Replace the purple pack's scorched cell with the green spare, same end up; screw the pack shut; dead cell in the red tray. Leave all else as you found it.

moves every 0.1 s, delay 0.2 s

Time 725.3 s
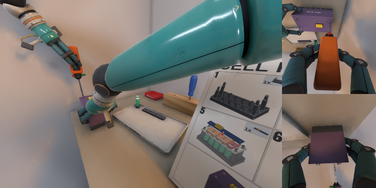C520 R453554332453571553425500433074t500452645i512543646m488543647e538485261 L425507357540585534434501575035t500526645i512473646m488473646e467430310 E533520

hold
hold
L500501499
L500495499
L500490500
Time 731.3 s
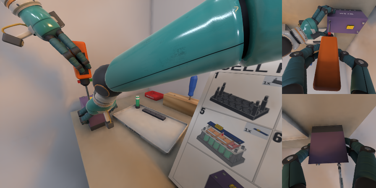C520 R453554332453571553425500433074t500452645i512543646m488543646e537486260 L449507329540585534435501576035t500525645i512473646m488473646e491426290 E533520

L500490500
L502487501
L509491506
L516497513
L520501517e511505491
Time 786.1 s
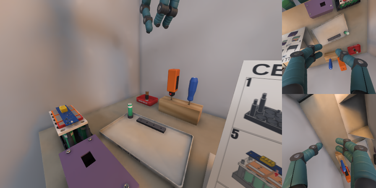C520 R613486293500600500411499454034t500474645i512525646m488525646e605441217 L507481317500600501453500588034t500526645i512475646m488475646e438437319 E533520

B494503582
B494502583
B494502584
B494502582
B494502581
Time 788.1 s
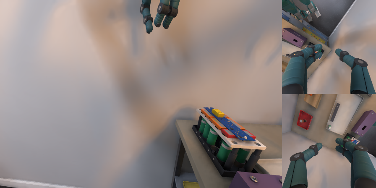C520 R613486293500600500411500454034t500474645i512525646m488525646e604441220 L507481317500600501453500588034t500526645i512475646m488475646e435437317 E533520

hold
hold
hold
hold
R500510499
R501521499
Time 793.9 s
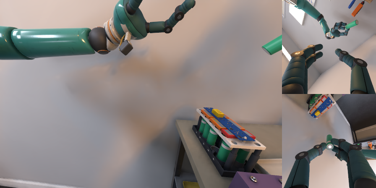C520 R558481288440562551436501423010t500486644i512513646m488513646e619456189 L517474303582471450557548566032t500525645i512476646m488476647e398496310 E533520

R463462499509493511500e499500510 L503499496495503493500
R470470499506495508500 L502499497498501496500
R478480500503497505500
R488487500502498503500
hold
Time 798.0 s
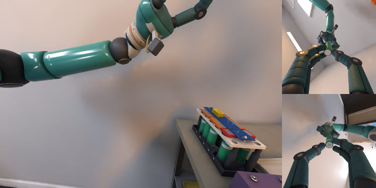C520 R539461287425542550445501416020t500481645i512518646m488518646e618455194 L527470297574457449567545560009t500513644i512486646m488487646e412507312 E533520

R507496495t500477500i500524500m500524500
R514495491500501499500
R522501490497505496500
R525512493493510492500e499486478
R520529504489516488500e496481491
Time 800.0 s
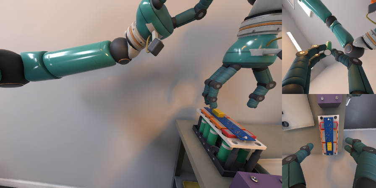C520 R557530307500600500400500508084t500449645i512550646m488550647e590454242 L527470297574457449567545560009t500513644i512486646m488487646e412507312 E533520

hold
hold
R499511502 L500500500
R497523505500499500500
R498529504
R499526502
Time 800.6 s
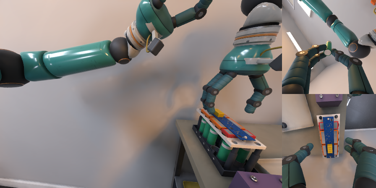C520 R556534308500600500400500508084t500449645i512550646m488550647e589458243 L527470297574457449567544560009t500513644i512486646m488487646e412507312 E533520

R500515500
hold
hold
hold
Rt500506500i500495500m500496500
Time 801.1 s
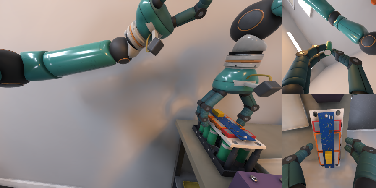C520 R556543308500600500400500507084t500449645i512550646m488550647e589462244 L527470297574457449567544560009t500513644i512486646m488487646e412507312 E533520

Rt500514500i500488500m500488500
Ri500488500m500488500
Rt500508500i500495500m500490500
Rt500499500m500499500
Rt500508499i500493499m500494499
Rt500517497i500487498m500488498
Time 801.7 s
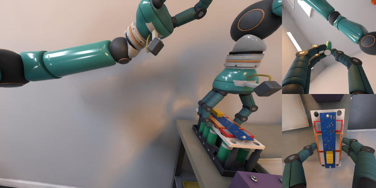C520 R556543308500600500400500507065t500459645i512541646m488541647e589462244 L527470297574457449567544560009t500513644i512486646m488487646e412507312 E533520

Rt500523496i500483498m500483498
hold
Rt500524495i500481497m500481497
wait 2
R500492500 L506500491503504504500
R502484499 L513499481506508508500
R510480494e507485491 L519498472510512512500
R519483487e514485484 L522500467514515515500
R530490480e522490477 L524502466518518516500
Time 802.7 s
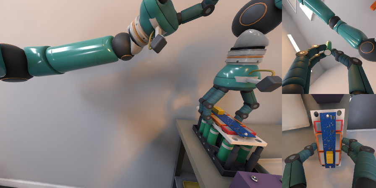C520 R556540308500600500400500507062t500461645i512540646m488540647e589460244 L529470293573463443568546558009t500513644i512486646m488487646e414502315 E533520

R538499475e527496472 L525506470520519517500
R542505472e528499469 L525512479521520516500
R542506472e526500468 L523518488522520514500
R541507473e523501468 L519523498524520512500
R540506474e520501469 L515525506525519510500
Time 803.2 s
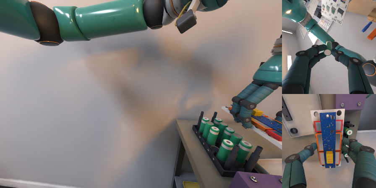C520 R575537296500600500400500507062t500461645i512540646m488540647e604456228 L543475277551510414572549549009t500513644i512486646m488487646e443474325 E533520

R536506476e516501472 L512525511525519508500
R531506480e512501477 L510526513525520506500
R524504484 L508524514525520504500
R517503488 L507525515526520503500
R509501494 L506525516526520500500
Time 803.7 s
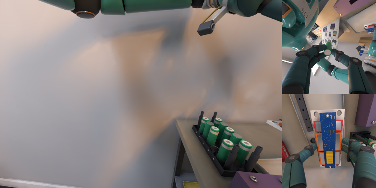C520 R593540285500600500400500507062t500461645i512540646m488540647e611457216 L549488281517551416580542542009t500513644i512486646m488487646e466463320 E533520

L506525516526520498500
L506527516525520496500
L506528517525519495500
L505530518525519493500
L505532518524520491500
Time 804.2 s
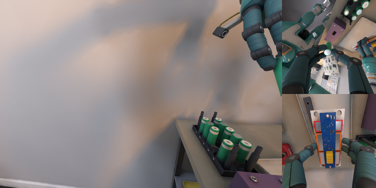C520 R598541281500600500400500507062t500461645i512540646m488540647e613457212 L552503290491585448593526526009t500513644i512486646m488487646e484456310 E533520

L504536517522519490500
L504538516519517489500e493500505
L502535510514512491500
L501527504508507494500t500475486i500523489m500523489
L500515500504504497500
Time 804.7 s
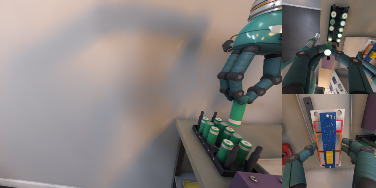C520 R598541281500600500400500507062t500461645i512540646m488540647e613457212 L555522300495600492600505498009t500513644i512486646m488487646e484454310 E533520

hold
L500500500500500500500
hold
L499501500
L497507502501499497500
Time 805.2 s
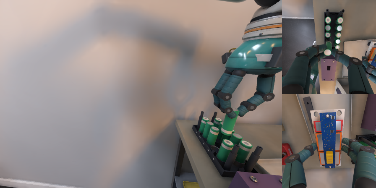C520 R598541281500600500400500507062t500461645i512540646m488540647e613457212 L555530302500600500600500491009t500513644i512486646m488487646e483456311 E533520

L495514504501498494500
L495521504
L498525502
L501525499
L500522499500500499500
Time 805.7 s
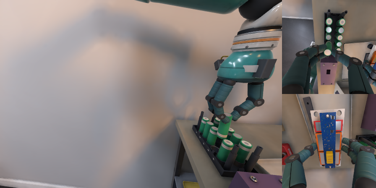C520 R598541281500600500400500507062t500461645i512540646m488540647e613457212 L553535303505600501600495493009t500513644i512486646m488487646e480458313 E533520

L496514501500500494500
L493507501500499491500
L494504501500499493500
L497506500499500497500
L498505500
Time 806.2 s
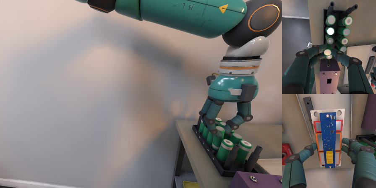C520 R598541281500600500400500507062t500461645i512540646m488540647e613457212 L552545303512599501599488493009t500513644i512486646m488487646e476464316 E533520

L498503500500500501500
L501501500501500505500
L506500500501500510500
L510501499501500513500
L510501499501500513500
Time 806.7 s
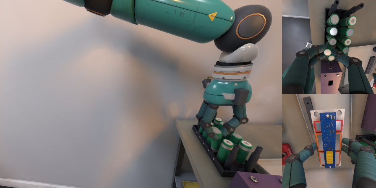C520 R598541281500600500400500507062t500461645i512540646m488540647e613457212 L551547303512599501599488493009t500513644i512486646m488487646e476465316 E533520

L505500499501501508500
hold
hold
hold
L501500500
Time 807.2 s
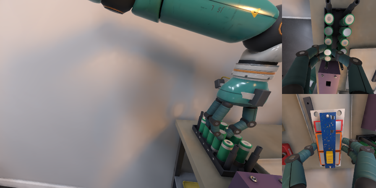C520 R598541281500600500400500507062t500461645i512540646m488540647e613457212 L554547303496600502600505492009t500513644i512486646m488487646e487466310 E533520

hold
L500503500
L500506500
L500507500
L500504500
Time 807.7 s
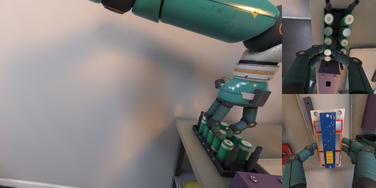C520 R598541281500600500400500507062t500461645i512540646m488540647e613457212 L554548303496600502600504492009t500513644i512486646m488487646e487466310 E533520

R500499500 L500502500
hold
hold
hold
Lt500487494i500512495m500512495
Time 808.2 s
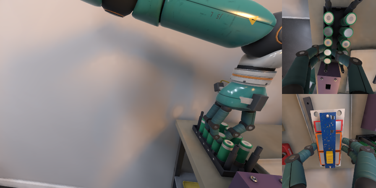C520 R598541281500600500400500507062t500461645i512540646m488540647e613457212 L554550303496600502600504492009t500513644i512486646m488487646e487468310 E533520

Lt500501500i500501500m500501500
Lt500501500i500499500m500499500
Lt500502500i500497500m500497500
Lt500502500i500497500m500497500
hold
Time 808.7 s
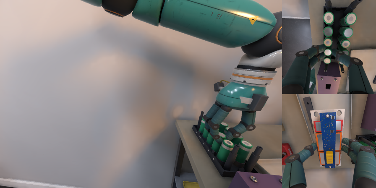C520 R598541281500600500400500507062t500461645i512540646m488540647e613457212 L554550303496600502600504492013t500515645i512485646m488485647e487468310 E533520

Lt500502500m500498500
hold
R497498502 L500494500i500501500
R492495505 L500483500m500500499
R486491508 L493471502
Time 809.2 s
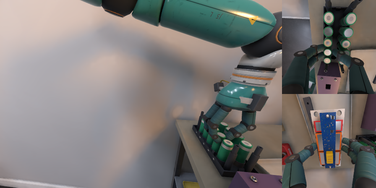C520 R598541281500600500400500507062t500461645i512540646m488540647e613457212 L554550303496600502600504492018t500517644i512482646m488482647e487467310 E533520

R480487511 L481464506t500501500i500499500m500499500
R474485515 L466465511t500502500
R469483518e487491521 L453471515t500502501
R465484521e484491524 L446477518i500499501
R463487522e482494526 L444480518t500501501
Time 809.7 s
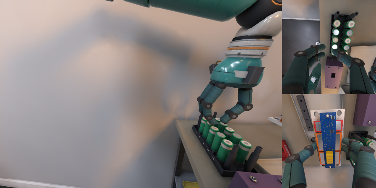C520 R588535287500600500400500507062t500461645i512540646m488540647e608454220 L544534306496600502600504492020t500519645i512482646m488482646e472455317 E533520

R462493522e480498528 L445482517i500499500
R462501522e479502529 L447483516
R462507522e478506529 L455485514e454487502
R464512521e477509528 L466489511
R468513519e477510524 L479492507
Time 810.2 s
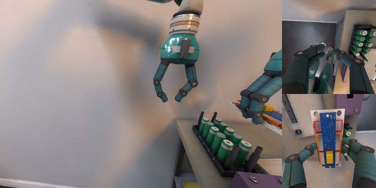C520 R569531298500600500400500507062t500461645i512540646m488540647e600453232 L517524314497600502600504492022t500520646i512481646m488482646e448449321 E533520

R472513516e479510521
R477512513e482509517
R484509510e487507512
R490504507e491504507 L500499500
Re496502503
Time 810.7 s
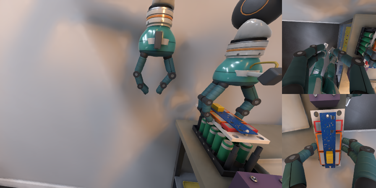C520 R552538307500600499400500507062t500461645i512540646m488540647e588458244 L507521317496600502600504492022t500520646i512481646m488482646e437446321 E533520

hold
hold
hold
hold
R506499499
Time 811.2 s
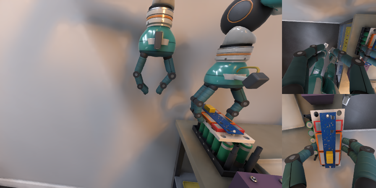C520 R550540309500600500400500507062t500461645i512540646m488540647e585459246 L507521317496600502600504492022t500520646i512481646m488482646e437446321 E533520

R513500498
R516501498501500501500
R516502498
R513503499
R509504499
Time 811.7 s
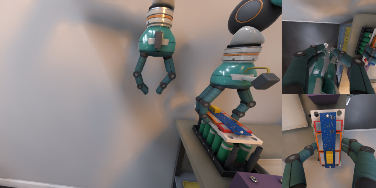C520 R555540308499600501400499507062t500461645i512540646m488540647e589460243 L507521317496600502600504492022t500520646i512481646m488482646e437446321 E533520

R504503500
R501501500
hold
hold
R500501500
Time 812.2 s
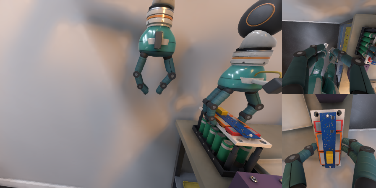C520 R558541308499600501400499507062t500461645i512540646m488540647e590461243 L507521317496600502600504492022t500520646i512481646m488482646e437446321 E533520

R500503500
R500504500
R500503500501501499500
R500503500
R501503500500500500500 L500500500
R500504499
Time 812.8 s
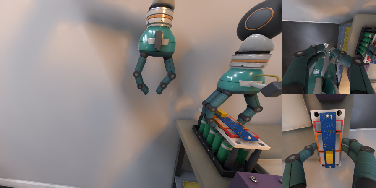C520 R558543308500600502400500508062t500461645i512540646m488540647e590462243 L507521317496600502600504492022t500520646i512481646m488482646e437446321 E533520

R500503500
hold
hold
hold
R500503500
R500508500
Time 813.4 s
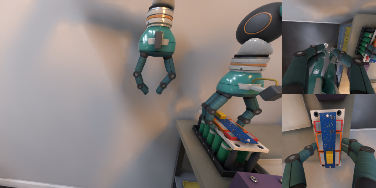C520 R558545308500600501400500507062t500461645i512540646m488540646e590463243 L507521317496600502600504492022t500520646i512481646m488482646e437446321 E533520

R500510500e499503502
R500509500e499502502
R500505500
hold
hold
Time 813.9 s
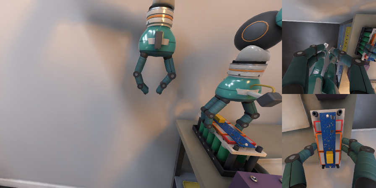C520 R558548308500600501400500507062t500461645i512540646m488540646e590464244 L507521317496600502600504492022t500520646i512481646m488482646e437446321 E533520

hold
Rt500518497i500486499m500486498 Lt500504500i500496500m500495500
R500499500t500506499i500495500m500495500 Lt500513500i500487500m500487500
R500498500t500499500i500501500m500501500 Lt500516500i500484500m500483500
Rt500498500i500502500m500502500 Lm500487500
R500498500t500497500i500503500m500503500 Li500493500
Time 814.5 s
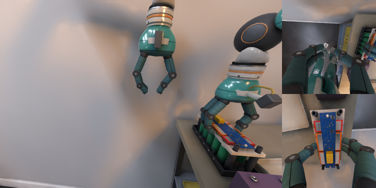C520 R558548308500600501400500507063t500460645i512540646m488540647e590464244 L507521317496600502600504492030t500524646i512477646m488477646e437446321 E533520

R500497500t500496500i500504500m500504500
R500490500t500488500i500511500m500511500
R500483500t500485500i500513500m500514500
R499478500i500511500m500511500
R497479499499499500500
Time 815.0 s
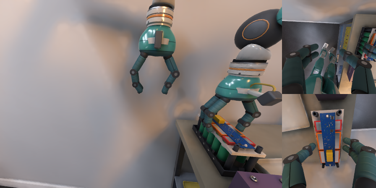C520 R558546308500600501400500507075t500454645i512546647m488546647e590463243 L507521317496600502600504492055t500536646i512465646m488465646e437446321 E533520

R498486499
R499495500
R500500500499500500500
hold
hold
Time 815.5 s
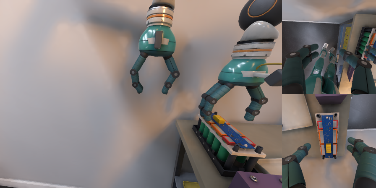C520 R558538308500600501400500507097t500442645i512557647m488557647e590459243 L507521317496600502600504492055t500536646i512465646m488465646e437446321 E533520

R498499489
R496497477e511488487
R495495464e517483480
R493493454500501500500e520483475
R493494446e522484471
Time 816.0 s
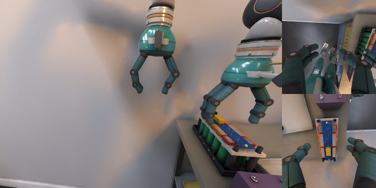C520 R557537303500600500400500507097t500442645i512557647m488557647e593457240 L507521317496600502600504492055t500536646i512465646m488465646e437446321 E533520

R492492444500501500500e520483470
R491494442e517486471
R490495442e515488472
R491500446e512492475
R493508452499500500500
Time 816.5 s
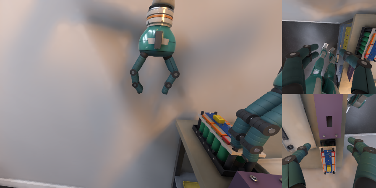C520 R553533272500600501400500508097t500442645i512557647m488557647e605446222 L507521317496600502600504492055t500536646i512465646m488465646e437446321 E533520

R496516471
R498522489
R499515499
hold
hold
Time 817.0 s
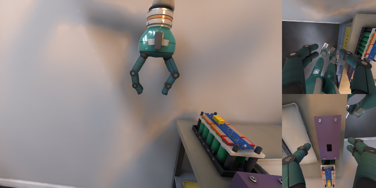C520 R550540255500600500400500508098t500442645i512557647m488557647e608450218 L507521317496600502600504492055t500536646i512465646m488465646e437446321 E533520

hold
R500509502
R500519504
R500524503
R500524501
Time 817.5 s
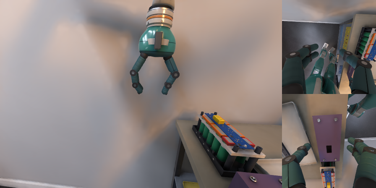C520 R550542255500600500400500508098t500442645i512557647m488557647e608451219 L507521317496600502600504492055t500536646i512465646m488465646e437446321 E533520

R500523500e498513508
R500521500
R500513500
hold
hold
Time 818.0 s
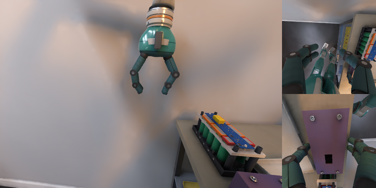C520 R550555256500600500400500508098t500442645i512557647m488557647e607460224 L507521317496600502600504492055t500536646i512465646m488465646e437446321 E533520

hold
Rt500506500i500496500m500497500
Rt500514500i500488500m500489500
Ri500488500m500489500
Rt500508500i500490500m500489500
Rt500492500i500499500m500496500
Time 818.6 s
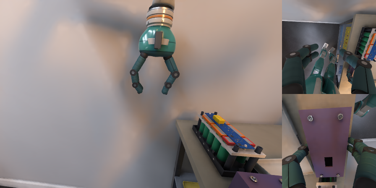C520 R550556256500600500400500508083t500450645i512550647m488551647e607460224 L507521317496600502600504492055t500536646i512465646m488465646e437446321 E533520

Rt500496501i500497500m500498500
Rt500508500i500491500m500493500
Rt500523498i500481498m500482498
Rt500523497i500481498m500481498
Rt500523497i500479497m500480497
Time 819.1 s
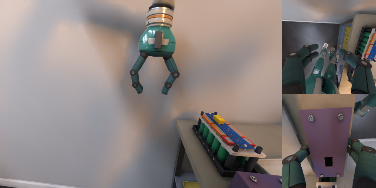C520 R550556256500600500400500508076t500451646i512544647m488544647e607460224 L507521317496600502600504492055t500536646i512465646m488465646e437446321 E533520

R500498500t500523497
R500492500
R500484501
R500475500
R500467499
R499460500
